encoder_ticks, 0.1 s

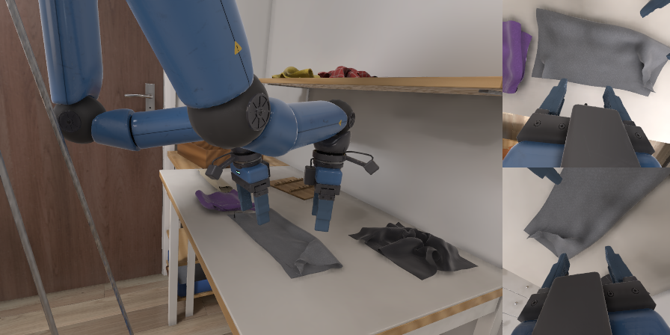R joints -26 28 66 0 -93 -122, 551 16 74, 2 0 -100, 53 85 1, 70. L joints -21 -6 108 -6 -89 24, 430 105 65, 24 2 -97, 6 -100 -1, 70. Torso joints 704. Base. Camera 134 -460 336, 43 87 -25, 90 -42 8
1749,2365,2796,2045,993,664,70,1807,1981,3272,1979,1033,2323,70,704,0,0,2048

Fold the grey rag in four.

1740,2384,2759,2048,1006,593,70,1798,1982,3263,1975,1044,2332,70,704,0,0,2048
